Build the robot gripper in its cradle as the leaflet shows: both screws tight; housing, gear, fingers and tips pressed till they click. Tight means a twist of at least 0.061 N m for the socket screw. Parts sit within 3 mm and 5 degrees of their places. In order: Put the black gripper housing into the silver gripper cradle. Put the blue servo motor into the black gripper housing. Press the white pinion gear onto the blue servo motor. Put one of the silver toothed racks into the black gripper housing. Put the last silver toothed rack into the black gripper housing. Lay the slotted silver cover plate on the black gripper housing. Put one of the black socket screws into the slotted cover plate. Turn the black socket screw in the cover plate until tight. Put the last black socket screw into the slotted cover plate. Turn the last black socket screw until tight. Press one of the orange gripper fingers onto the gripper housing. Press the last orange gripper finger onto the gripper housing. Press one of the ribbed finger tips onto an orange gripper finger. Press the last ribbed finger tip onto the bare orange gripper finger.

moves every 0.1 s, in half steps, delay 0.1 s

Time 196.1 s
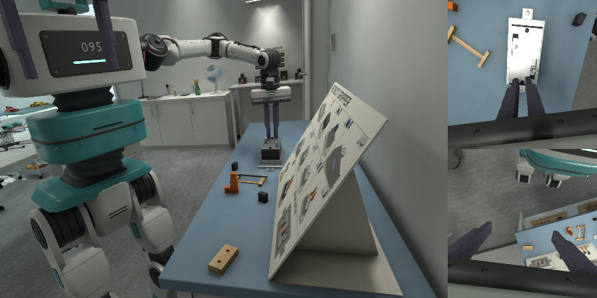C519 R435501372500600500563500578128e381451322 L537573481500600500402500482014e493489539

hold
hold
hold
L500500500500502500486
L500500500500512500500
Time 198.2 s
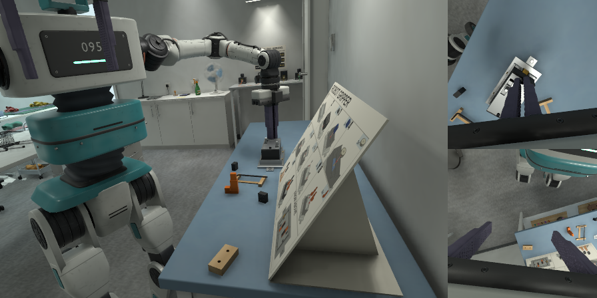C519 R435501372500600500563500578128e381451322 L537573481500600500592501538007e493489539

L500500500500616500500
L500500500500616500500
L500500500500616500500
L500500500500616498500
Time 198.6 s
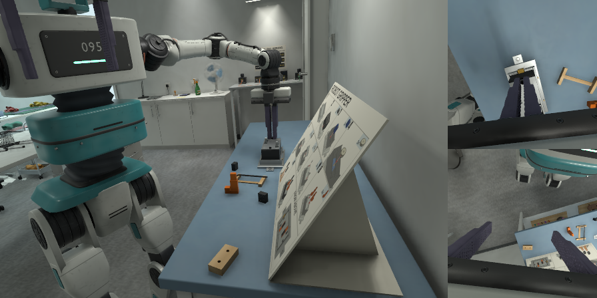C519 R435501372500600500563500578128e381451322 L537573481499600500588501453007e494489539

L500500500500616500500
L500500500500616500500
L500500500498616500500
L500500500498614500500
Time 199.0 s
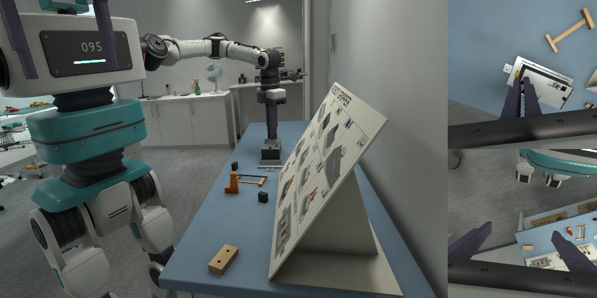C519 R435501372500600500563500578128e381451322 L537573481500600501519501402007e494489539

L500500500500614500500
L500500500500608500500
L500500500500568500500
hold
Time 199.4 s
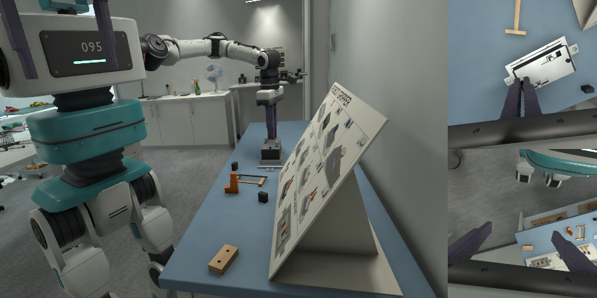C519 R435501372500600500563500578128e381451322 L537573481500600500438500421007e493488539

hold
L500500500500500500500
hold
L500500500500500500510
L500500500500500500507
L500500500500490500500
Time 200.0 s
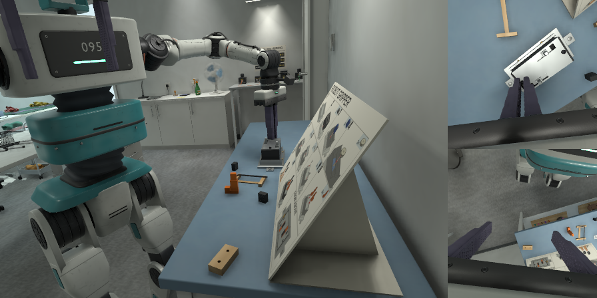C519 R435501372500600500563500578128e381451322 L537573481500600500431500428007e493488539

L500500500500450500500
L500500500500406500500
L500500500500388500500
L500500500500384500500
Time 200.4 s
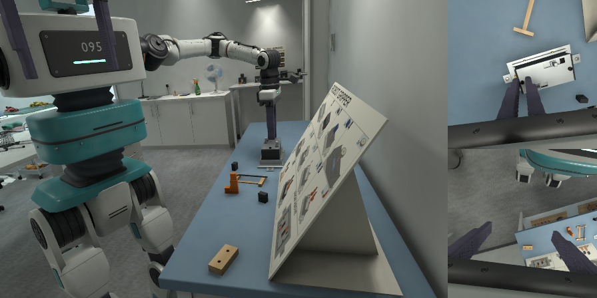C519 R435501372500600500563500578128e381451322 L537573481500600500483500402014e493488539

L500500500500384500500
L500500500500384500500
L500500500500384500500
L500500500500384500500
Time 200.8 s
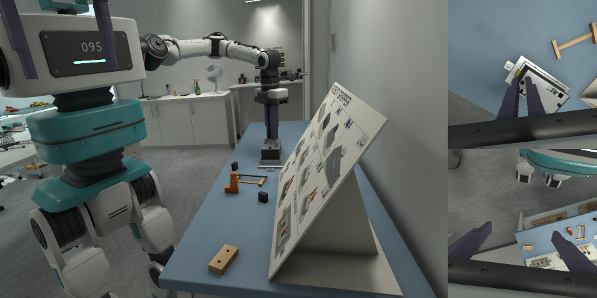C519 R435501372500600500563500578128e381451322 L537573481500600500565500424014e493488539

L500500500500384500500
L500500500500384500500
L500500500500384500500
L500500500500384500500
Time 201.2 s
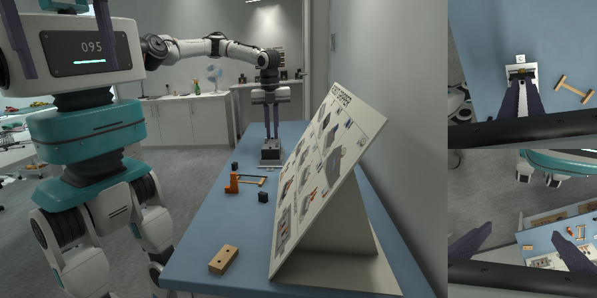C519 R435501372500600500563500578128e381451322 L537573481500600500600500492014e493488539

L500500500500384502500
L500500500500384502500
L500500500500384500500
L500500500500384500500
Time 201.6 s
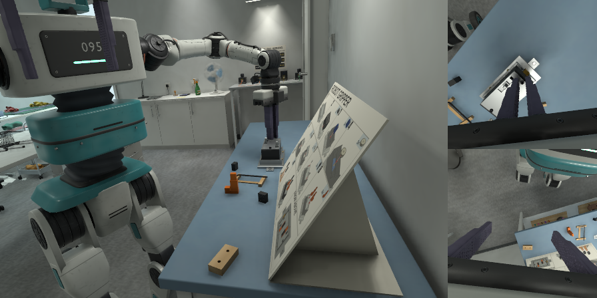C519 R435501372500600500563500578128e381451322 L538573481500600500561500579014e493488539

L500498500500384500500
L500500498500384500500
L500500500500384500500
L500500500500384500500
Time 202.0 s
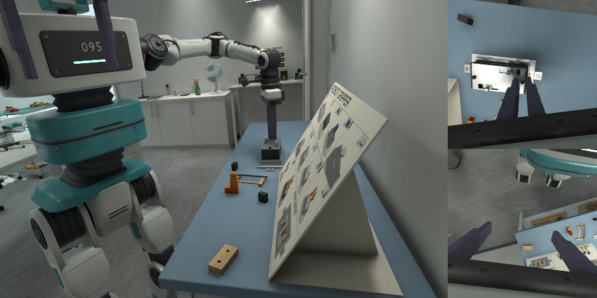C519 R435501372500600500563500578128e381451322 L537573480500600500488500599014e493488539

L500500500500384500500
L500500500500384500500
L500500500500384500500
L500500500500384500500
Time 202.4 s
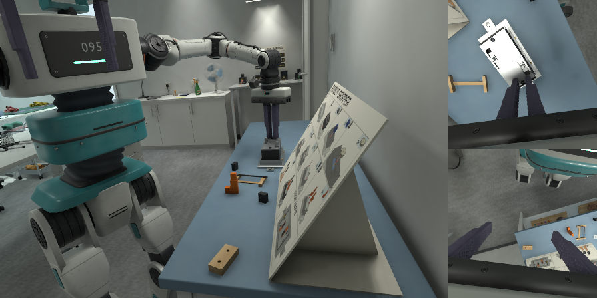C519 R435501372500600500563500578128e381451322 L537573481500600500410500544014e493488539

L500500500500384500500
L500500500500392500500
L500500500500434500500
L500500500500478498500
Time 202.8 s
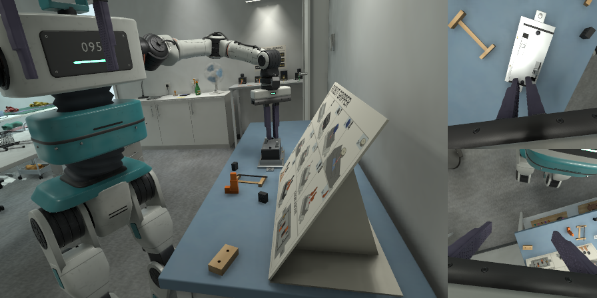C519 R435501372500600500563500578128e381451322 L537573481500600500403500476014e494488539

hold
L500500500500500500500
L500500500
L500500500500502500486
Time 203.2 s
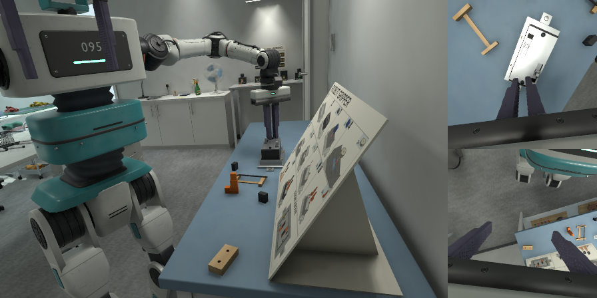C519 R435501372500600500563500578128e381451322 L537573481500600500404500471014e493488539

hold
L500500500500512500500
L500500500500552500500
L500500500500594500500
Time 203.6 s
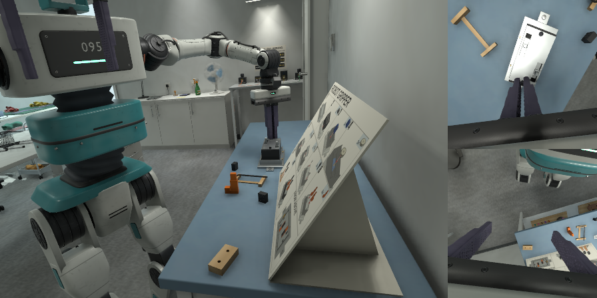C519 R435501372500600500563500578128e381451322 L537573481500600500402500481007e493488539

L500500500500612500500
L500500500500614500500
L500500500500616500500
L500500500500616500500
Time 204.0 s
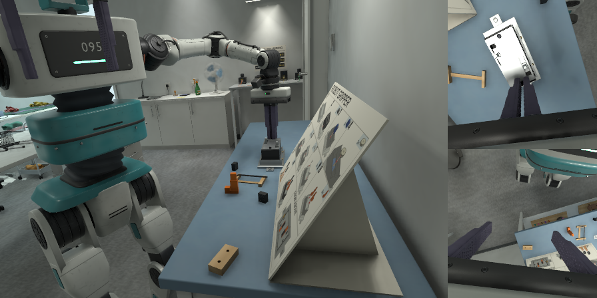C519 R435501372500600500563500578128e381451322 L537573481500600500428500569006e493488539

L500500500500616500500
L500500500500616500500
L500500500500616500500
L500500500500616500500
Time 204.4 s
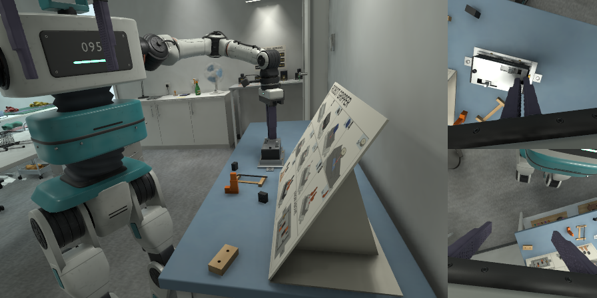C519 R435501372500600500563500578128e381451322 L537573481500600500508500600006e493488539

L500500500500616500500
L500500500500616500500
L500500500500616500500
L500500500500616500500
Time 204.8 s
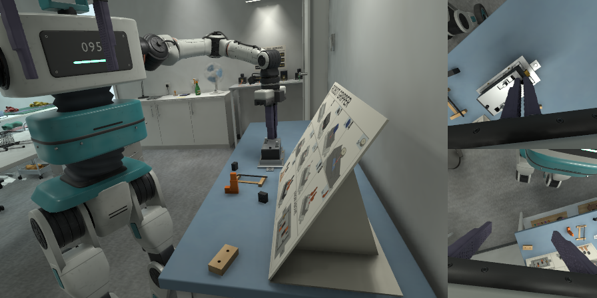C519 R435501372500600500563500578128e381451322 L537573481500600500582501557006e493488539

L500500500500614500500
L500500500500614500500
L500500498500616500500
L500500498500616500500
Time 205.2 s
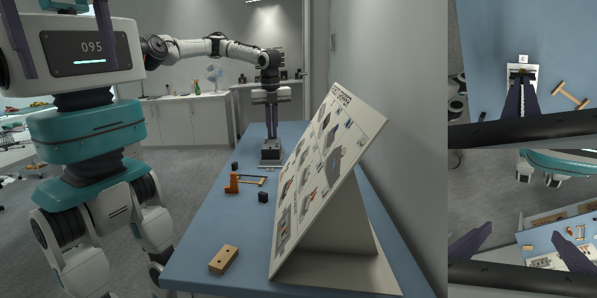C519 R435501372500600500563500578128e381451322 L537573481499600500599501484006e494488539

L500500498500616500500
L500500500498616500500
L500500500498616500500
L500500500500616500500
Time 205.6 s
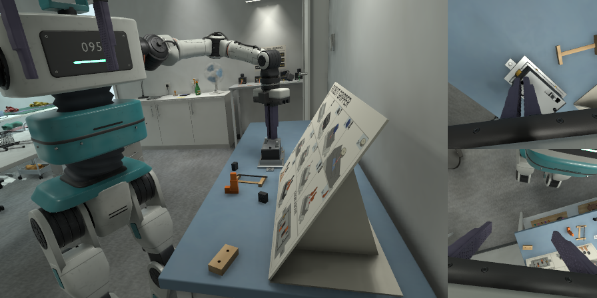C519 R435501372500600500563500578128e381451322 L537573481500600500540500409006e494488539

L500500500500616500500
L500500500500616500500
L500500500500616500500
L500500500500608500500
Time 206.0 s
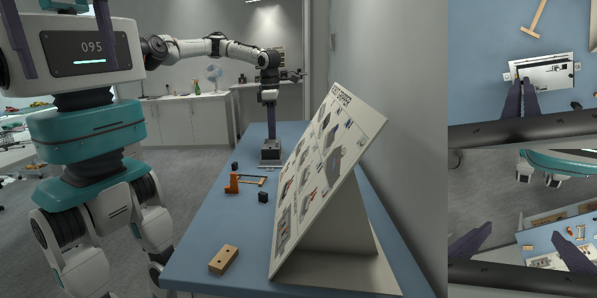C519 R435501372500600500563500578128e381451322 L538573481500600500465501406006e494488539

L500500500500566500500
L500500500500522500500
hold
hold
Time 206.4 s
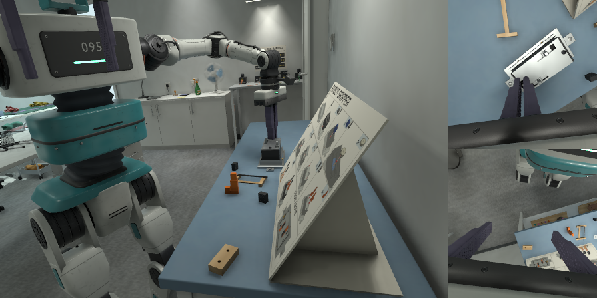C519 R435501372500600500563500578128e381451322 L537573481500600500431501428006e493488539

L500500500500500500510
L500500500500490500508
L500500500500450500500
L500500500500406500500
L500500500500388500500
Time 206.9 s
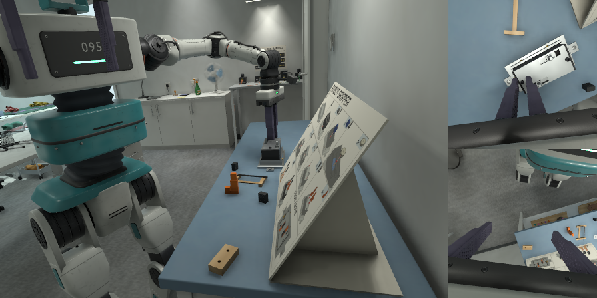C519 R435501372500600500563500578128e381451322 L537573481500600500452501412016e494488539

L500500500500384500500
L500500500500384500500
L500500500500384500500
L500500500500384500500
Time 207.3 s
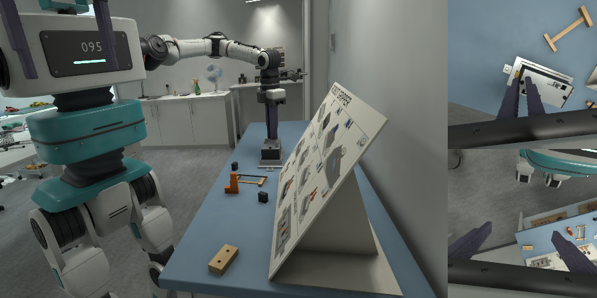C519 R435501372500600500563500578128e381451322 L538573481500600500547500412014e494488539

L500500500500384500500
L500500500500384500500
L498500500500384500500
L498500500500384500500
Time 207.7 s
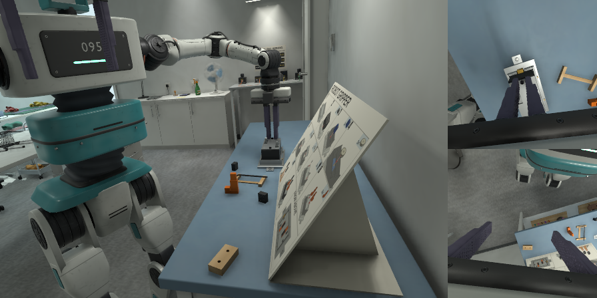C519 R435501372500600500563500578128e381451322 L537573481500600500598500481014e493488539

L500500500500384500500
L500500500500384500500
L500500500500384500500
L500500500500384500500
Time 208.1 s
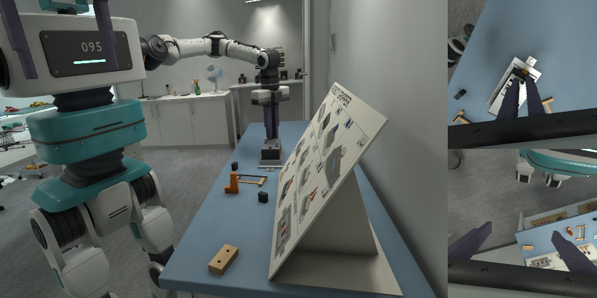C519 R435501372500600500563500578128e381451322 L537573481500600500584500555014e493487539

L500500500500384500500
L500500500500384500500
L500500498500384500500
L500500498498384500500
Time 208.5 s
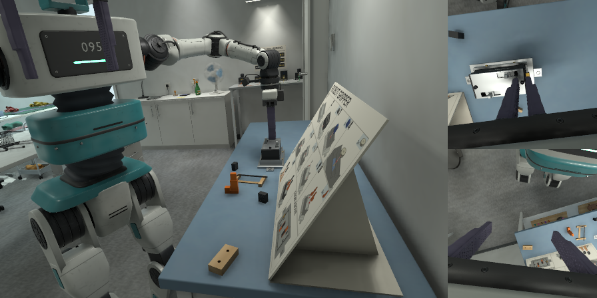C519 R435501372500600500563500578128e381451322 L537573481500600500499500600014e493488539

L500500500498384500500
L500500502500384500500
L500500500500384500500
L500500498500384500500
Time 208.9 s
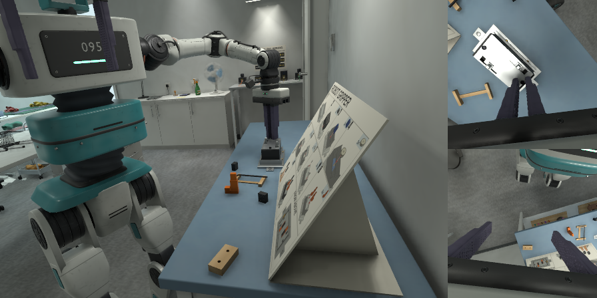C519 R435501372500600500563500578128e381451322 L537573481500600500429500571014e493487539

L500498500500384500500
L502500500500384500500
L500500500500392500500
L500500500500434500500
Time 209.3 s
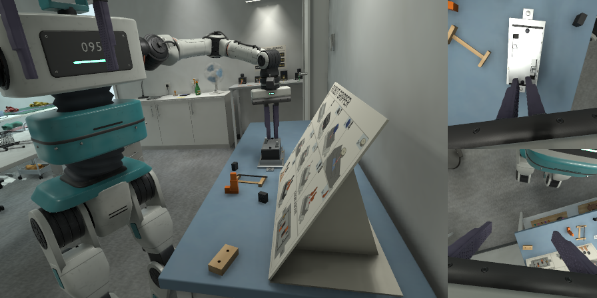C519 R435501372500600500563500578128e381451322 L537573480500600500402500481014e494488539

L500500500500478500500
L500500500
hold
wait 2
L500500500500502500486
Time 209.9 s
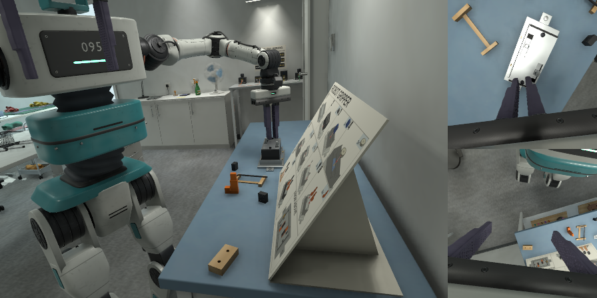C519 R435501372500600500563500578128e381451322 L537573481500600500404500472014e494488539

L500500500500510500500
L500500500500548500500
L500500500500588500500
L500500500500604500500
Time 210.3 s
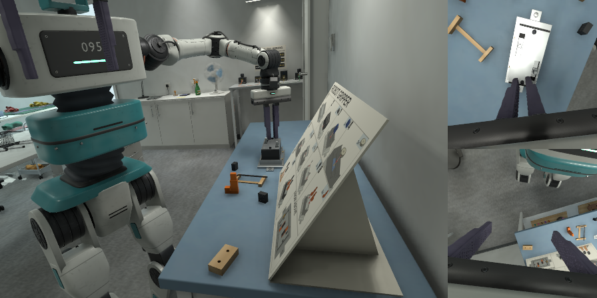C519 R435501372500600500563500578128e381451322 L537573481500600500400500507007e494488539

L500500500500608500500
L500500500500608500500
L500500500500608500500
L500500500500608500500
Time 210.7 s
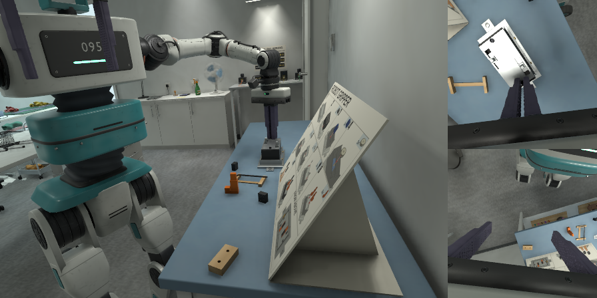C519 R435501372500600500563500578128e381451322 L537573481500600500438500578006e493487539

L500500500500608500500
L500500500500608500500
L500500500500608500500
L500500500500608500500
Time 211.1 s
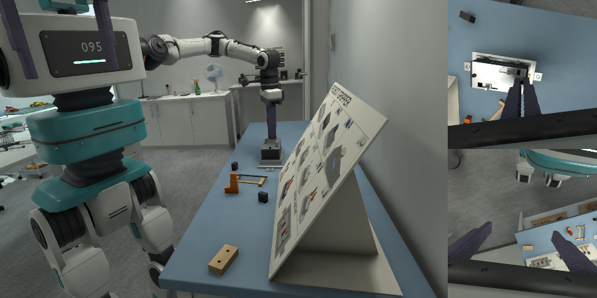C519 R435501372500600500563500578128e381451322 L537573481500600500505500600006e493487539

L500500500500608500500
L500500500500608500500
L500500500500608500500
L500500500500608500500
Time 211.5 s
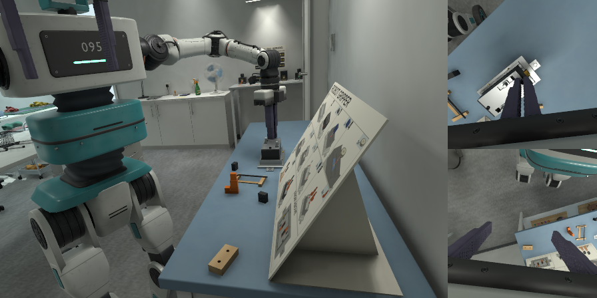C519 R435501372500600500563500578128e381451322 L537573481500600500583500556006e493487539

L500500498500608500500
L500500498500608500500
L500500498500608500500
L500500498500608500500
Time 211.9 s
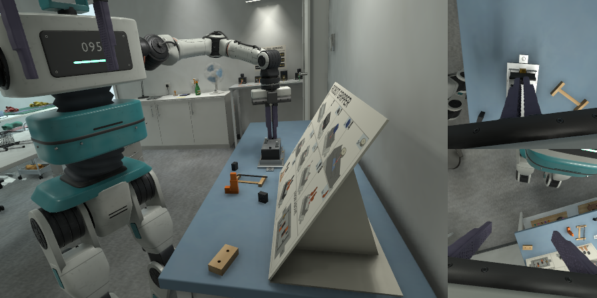C519 R435501372500600500563500578128e381451322 L537573481500600500597500477006e494488539

L500500500500610500500
L500500500500610500500
L500500500500600500500
L500500500500562500500
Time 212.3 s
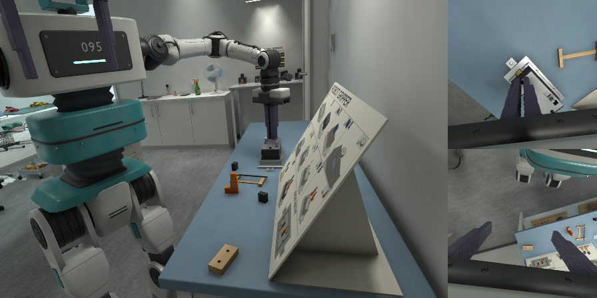C519 R435501372500600500563500578128e381451322 L537573481500600501558500419006e494488539

L500500500500522500500
hold
hold
L500500500500546500500
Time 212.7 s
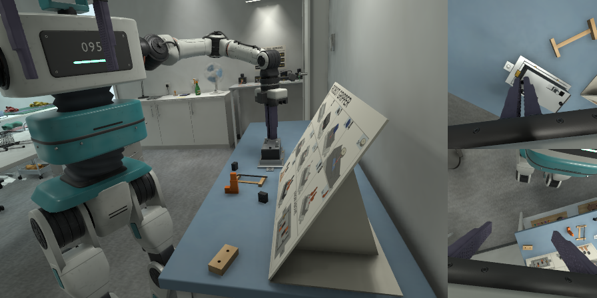C519 R435501372500600500563500578128e381451322 L537573481500600500543500410007e494488539

L500500500500582500500
L500500500500560500500
hold
hold
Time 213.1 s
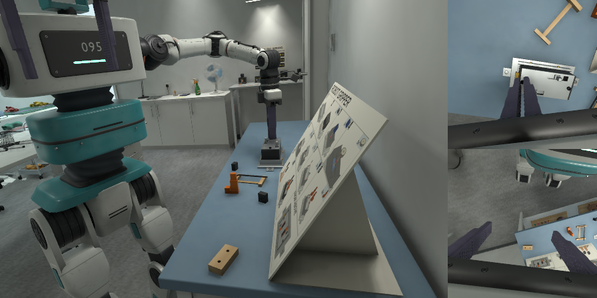C519 R435501372500600500563500578128e381451322 L537573481500600500503500400007e494487539

hold
L500500500500544500500
L500500500500582500500
L500500500500560500500
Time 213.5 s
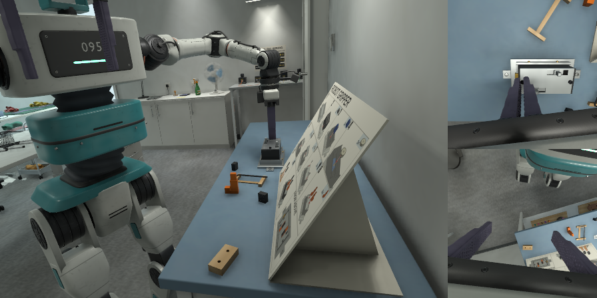C519 R435501372500600500563500578128e381451322 L537573481500600500473500404006e493487539

hold
hold
hold
L500500500500502500514
hold
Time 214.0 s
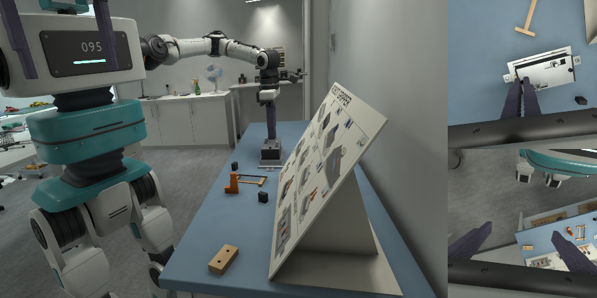C519 R435501372500600500563500578128e381451322 L537573481501600500464500407006e493487539

hold
hold
hold
hold
L500488498499498502500
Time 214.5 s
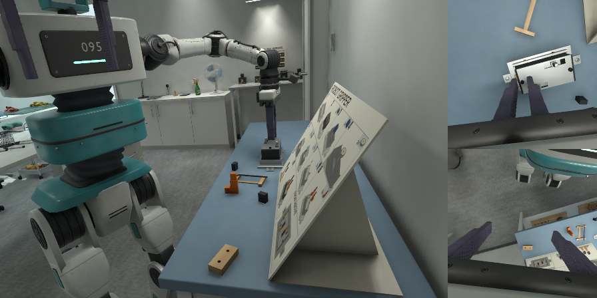C519 R435501372500600500563500578128e381451322 L537573481501600500464500407020e493487539

L503474495497496503500
L520460479496482501500
L534454461495464503500
L548466443493448506500
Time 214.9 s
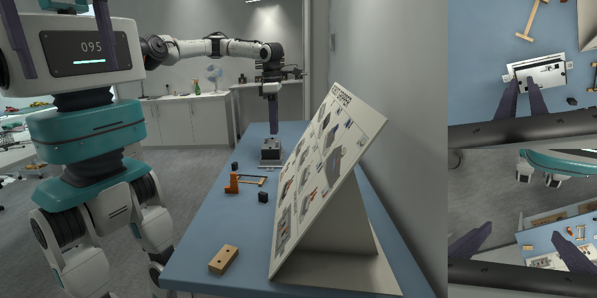C519 R435501372500600500563500578128e381451322 L540567477499600497473497404020e494489538

L556482435494438508500e548604433
L554492433496434507500
L552496436498434507500
L551500438498434507500
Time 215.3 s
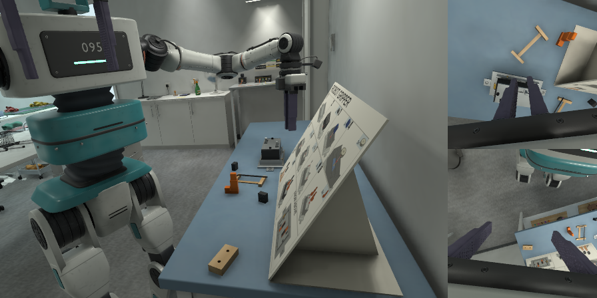C519 R435501372500600500563500578128e381451322 L553562462495599491527493404020e505512521

L551502438498434509500
L553504438498434509500
L555504437498434509500
L558510433497434511500
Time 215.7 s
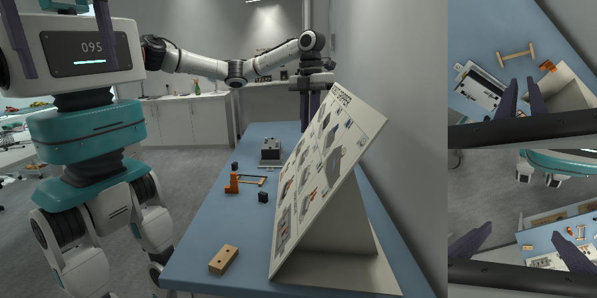C519 R435501372500600500563500578128e381451322 L563563449493599487566495425020e511516507

L560518432497438511500
L545526448498454507500
L529528468499470502500
L516520488498484500500
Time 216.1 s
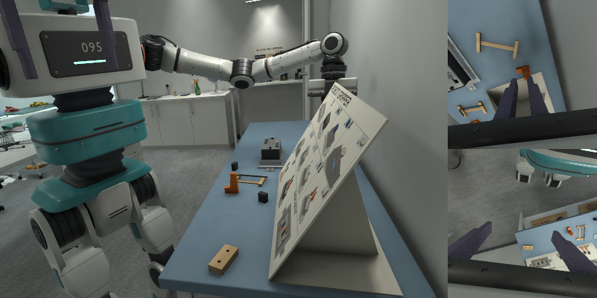C519 R435501372500600500563500578128e381451322 L573568436491598482591501459020e516515486

L505508497
hold
hold
hold
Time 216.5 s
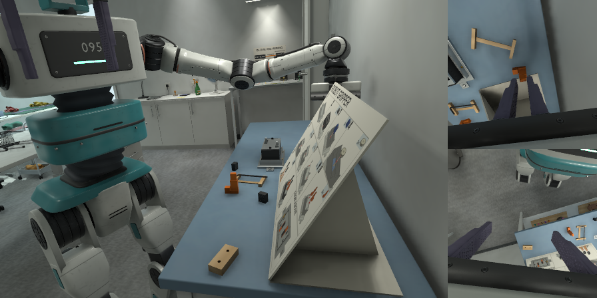C519 R435501372500600500563500578128e381451322 L574569436491598481592500461020e516516486

hold
L500506498500500500516
L501514498
L501518498
L500518498
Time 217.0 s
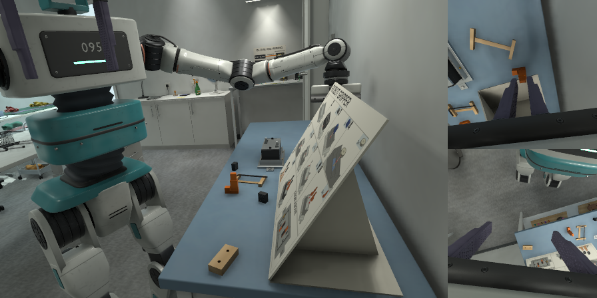C519 R435501372500600500563500578128e381451322 L574571435491598481592500461036e515516485

L499528494
L498538490
L496546491
L496542493
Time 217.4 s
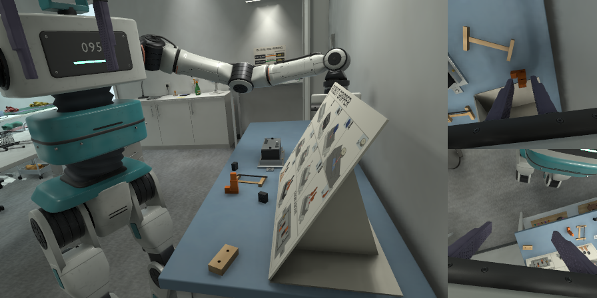C519 R435501372500600500563500578128e381451322 L574578434491598481592500461036e515518484

L497528495
L500514498
hold
hold
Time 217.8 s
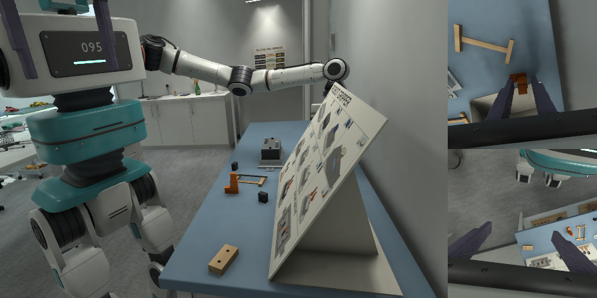C519 R435501372500600500563500578128e381451322 L573583433491598481592500461036e514521483

L500498498
hold
L500500500500500500464
hold
hold
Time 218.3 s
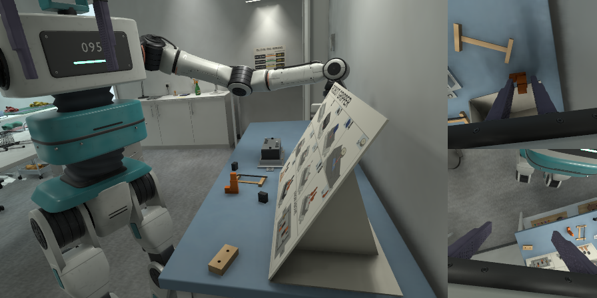C519 R435501372500600500563500578128e381451322 L573583433491598481592500461036e514521483

hold
hold
hold
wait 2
L498486500
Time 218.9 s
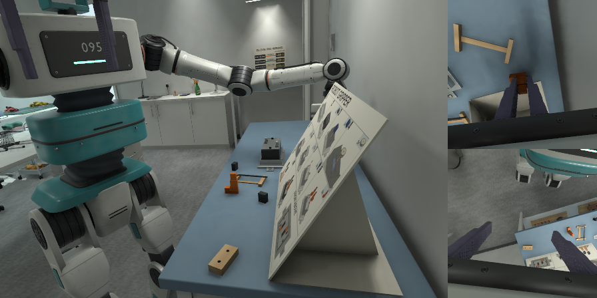C519 R435501372500600500563500578128e381451322 L573583433491598481592500461019e514521483

L497466503
L492440510500498500500
L483420516500496500500
L469420532500494500500
